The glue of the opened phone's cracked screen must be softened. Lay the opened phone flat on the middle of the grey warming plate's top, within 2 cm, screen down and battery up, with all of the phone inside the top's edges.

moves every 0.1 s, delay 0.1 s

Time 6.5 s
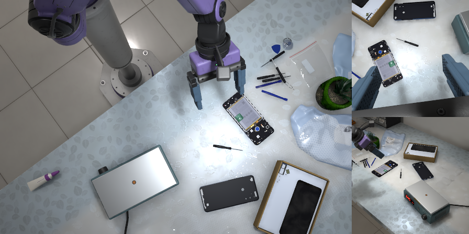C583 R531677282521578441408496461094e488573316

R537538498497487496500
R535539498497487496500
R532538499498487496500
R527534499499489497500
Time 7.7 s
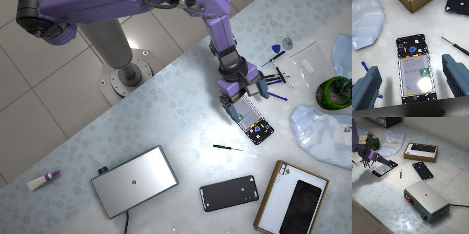C583 R553705280543573446422500437094e505600312

R506527492
R506535491
R503531493
R501522498
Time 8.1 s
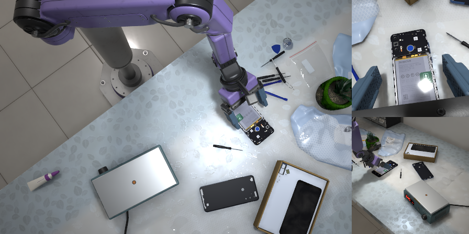C583 R555718277543573446422500437094e509613310

R500513500
R500506500500501500500
hold
hold
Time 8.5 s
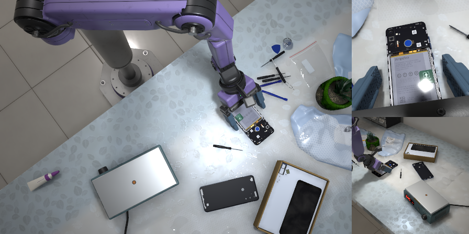C583 R556721277543573446422500438094e510616310

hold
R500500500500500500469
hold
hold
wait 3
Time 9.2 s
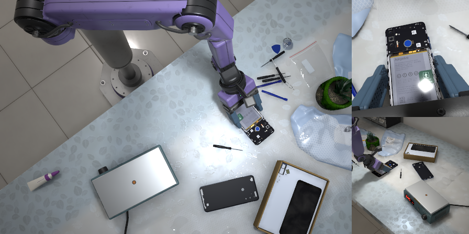C583 R556721277543573446422500438072e510616310

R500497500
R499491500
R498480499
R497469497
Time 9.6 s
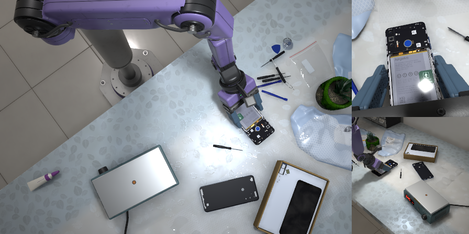C583 R555717277543573446422500438072e509612310

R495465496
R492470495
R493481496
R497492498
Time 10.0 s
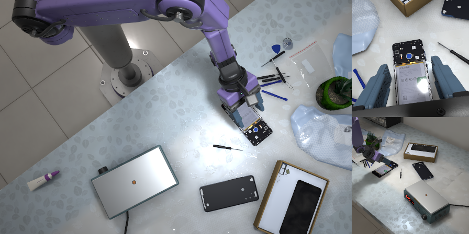C583 R552704275543573446422500438063e503600309

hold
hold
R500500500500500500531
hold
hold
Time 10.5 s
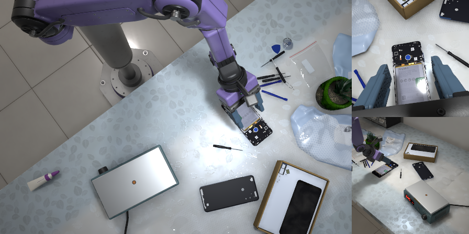C583 R552704275543573446422500438064e503600309

hold
hold
R501505501
R503512502
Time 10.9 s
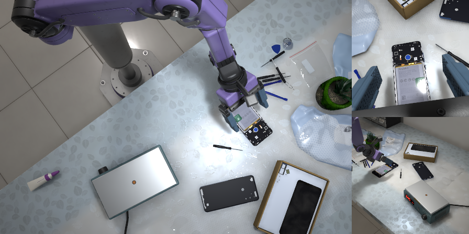C583 R552705275543573446422500438094e503600309

R505522503
R505533503500501500500
R504533503
R502525502
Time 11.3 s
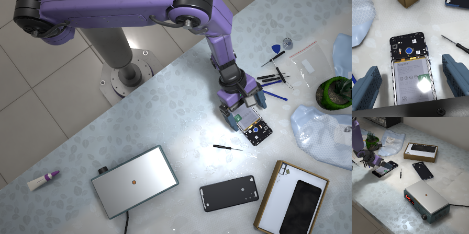C583 R554717276542573446421500439094e509612309

R500515501
R500507500
R500503500
R500501500
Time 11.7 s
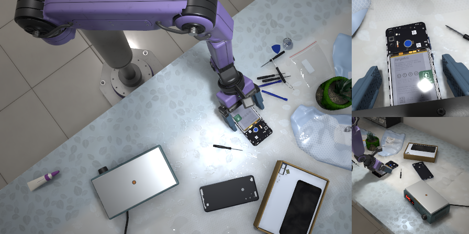C583 R554722276542573446421500438094e510616309

hold
R500500500500500500469
hold
hold
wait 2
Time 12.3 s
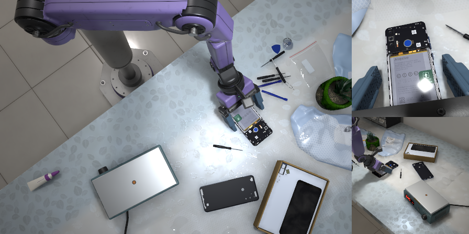C583 R554722276542573446421500438077e510616309

hold
R500498500
R500493500
R500485500
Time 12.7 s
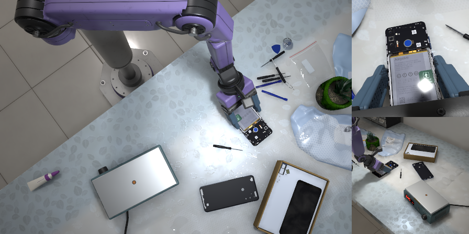C583 R554721276542573446421500438072e510615309

R497473498
R495465497
R493467496
R493475495
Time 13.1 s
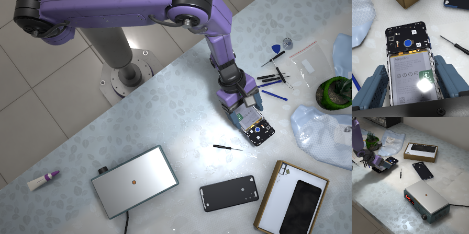C583 R553709275542573446421500438072e505602309

R496487497
hold
hold
hold
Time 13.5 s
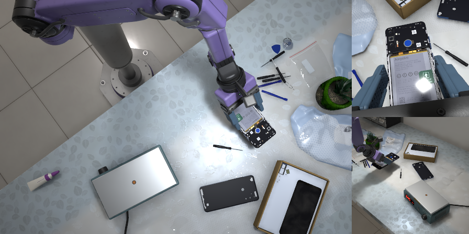C583 R551704274542573446421500438072e503599308

hold
R496497497500503499500
R491494494500506500500
R482491489500512500500
R473488484500517500500
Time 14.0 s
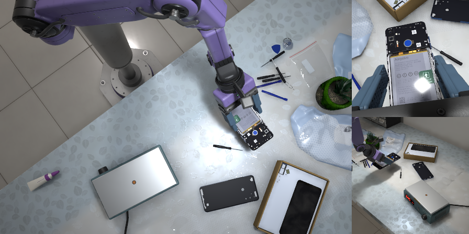C583 R547702272536573442415500447072e502597308

R466486478500521500500
R461486475500524500500
R458489474500525500500
R456490474499525500500
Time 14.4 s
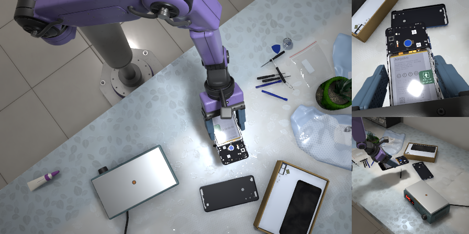C583 R530696261514573433402500479072e499591304

R456492475499525500500e489494486
R456494476500525500500e488496484
R457495476500525501500e490497482
R458497477500525501500
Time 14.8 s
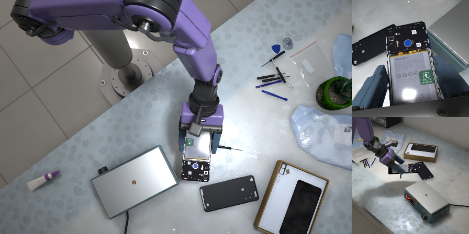C583 R510693250487573433402500518072e494589297

R459498478500525500500
R461499479500525500500
R463500481499526500500
R466502483499525500500
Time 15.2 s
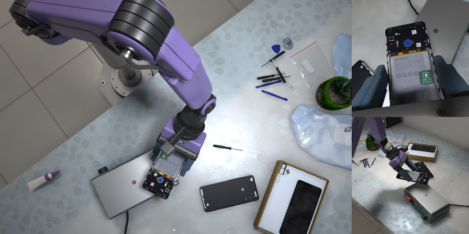C583 R492693241462573443417500555072e490590287

R468504484500525500500
R469506486500525500500
R470511487500525500500
R473515487500523500500
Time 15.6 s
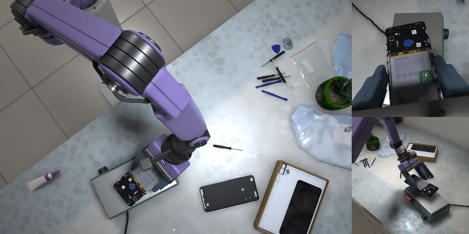C583 R478696235443573462444500583072e487595276

R482517491500515500500
R492516496499506500500
R498510499
R500504500
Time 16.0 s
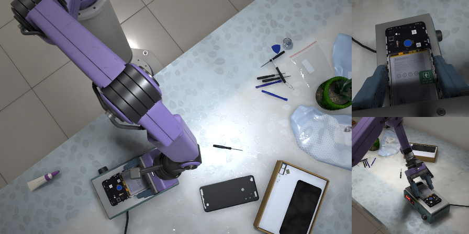C583 R473703232438573470457501590072e486601271

R501502500
hold
hold
R500500500500500500513
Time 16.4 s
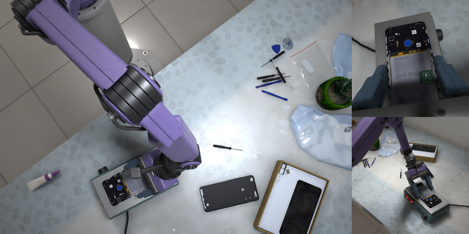C583 R473703232438573470456500590072e487601271

hold
hold
hold
R500497500500500500509
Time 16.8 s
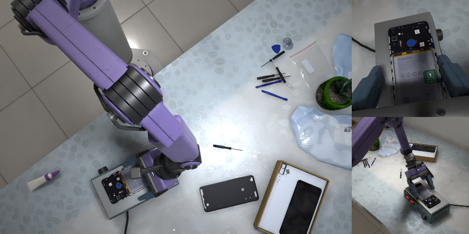C583 R473703232438573470456500590085e487601271

R501490500
R503480501
R507469503
R511462506
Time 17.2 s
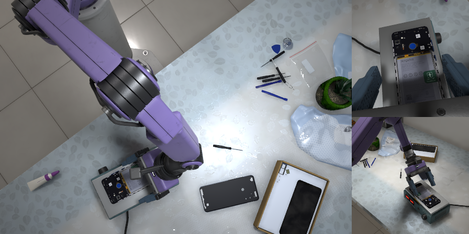C583 R475694233438573470456500590094e485595274

R514461507
R514468507
R510479506e497490511
R505489503
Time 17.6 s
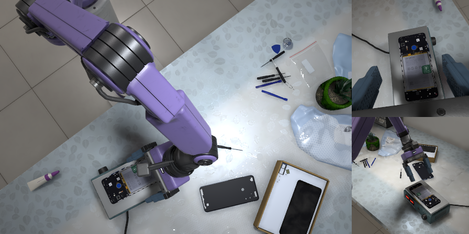C583 R480681236438573470456500590094e484586280

R502496501
hold
hold
hold
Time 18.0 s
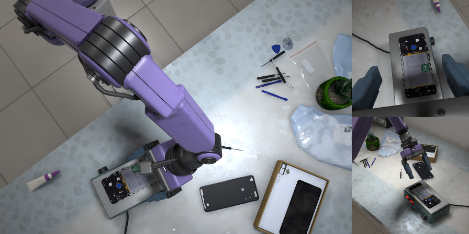C583 R481679236438573470457500590094e484586281

hold
hold
hold
hold
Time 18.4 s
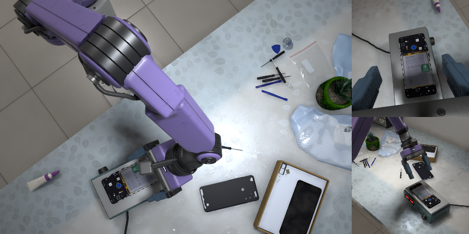C583 R481679236438573470456500590094e484586280

hold
hold
hold
hold
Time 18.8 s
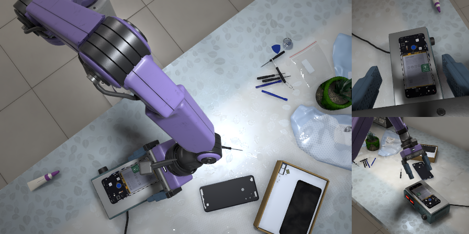C583 R481679236438573470456500590094e484586280

done
